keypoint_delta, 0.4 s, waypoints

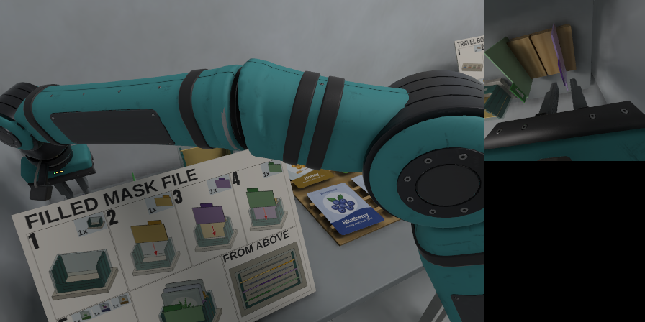R -378 386 470, -14 94 30, -91 0 -42, 24. Camera 527, -3 56 83, 100 5 0

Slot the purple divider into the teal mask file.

R496556501503501498503501499
